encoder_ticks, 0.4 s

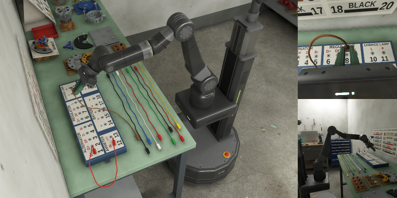R joints 0 31 65 0 39 -1, 749 -68 150, 70 -1 -71, 1 -100 2, 11. Torso joints 275. Base. Camera 826 958 1146, -27 -62 -74, -91 42 -1
2050,2403,2788,2043,2495,2036,11,275,0,0,2048

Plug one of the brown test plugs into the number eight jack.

2043,2430,2865,2035,2376,2064,0,275,0,0,2048
